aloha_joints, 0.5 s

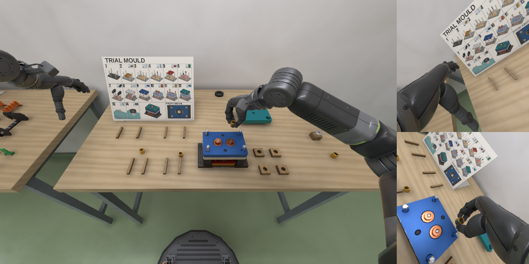R joints 74 47 -63 113 64 -75 32, 486 -133 148, 1 0 -100, 86 50 1, 12, tips 15 32 124, 24 60 125, 6 58 125, -10 43 56, -22 41 51. L joints 98 74 -83 93 80 -67 21, 520 441 204, 1 0 -100, -100 -1 -1, 96, tips 15 31 112, 21 -123 112, 4 -124 113, -13 -124 110, -29 -120 89. Torso joints 299. Base. Head 0 46. Camera 90 1 529, 67 0 -74, 0 -100 0
[1.708, 1.295, -1.445, 1.626, 1.388, -1.177, 0.365, 1.00, 0.015, 0.031, 0.112, 0.021, -0.123, 0.112, 0.004, -0.124, 0.113, -0.013, -0.124, 0.110, -0.029, -0.120, 0.089, 1.295, 0.812, -1.100, 1.975, 1.113, -1.314, 0.561, 0.12, 0.015, 0.032, 0.124, 0.024, 0.060, 0.125, 0.006, 0.058, 0.125, -0.010, 0.043, 0.056, -0.022, 0.041, 0.051, 0.299, 0.000, 0.000, 0.000, -0.001, 0.798]

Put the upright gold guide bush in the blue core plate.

[1.708, 1.295, -1.444, 1.626, 1.387, -1.178, 0.365, 1.00, 0.015, 0.031, 0.112, 0.021, -0.123, 0.113, 0.004, -0.124, 0.113, -0.013, -0.124, 0.110, -0.030, -0.120, 0.088, 1.271, 0.909, -1.075, 2.031, 1.161, -1.297, 0.527, 0.00, 0.016, 0.043, 0.121, 0.023, 0.054, 0.123, 0.006, 0.053, 0.123, -0.010, 0.043, 0.056, -0.021, 0.041, 0.051, 0.299, 0.000, 0.000, 0.000, -0.001, 0.798]
